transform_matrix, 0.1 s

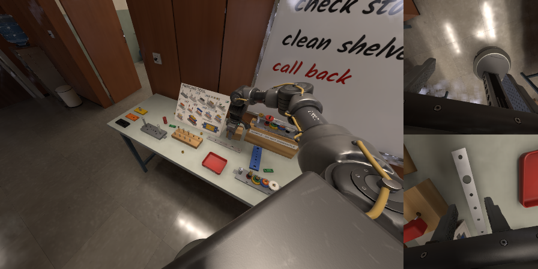R 563 -484 120, 0 0 -100, -49 87 0, 45. L 473 430 467, -1 0 -100, 0 -100 0, 110. Base. Head -28 46. Camera 130 -38 745, 61 -33 -72, -47 -88 0
right matrix: -0.874 -0.487 0.001 0.563 -0.487 0.874 0.002 -0.484 -0.002 0.001 -1.000 0.120; gripper: 0.045
left matrix: 1.000 0.001 -0.006 0.473 0.001 -1.000 0.000 0.430 -0.006 0.000 -1.000 0.467; gripper: 0.110
base: 0.000 0.000 0.000
head: -0.487 0.801

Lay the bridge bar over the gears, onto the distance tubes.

right matrix: -0.874 -0.486 0.006 0.559 -0.486 0.874 0.001 -0.485 -0.006 -0.002 -1.000 0.123
left matrix: 1.000 0.001 0.000 0.467 0.001 -1.000 0.000 0.430 0.000 0.000 -1.000 0.469
base: 0.025 0.000 0.037
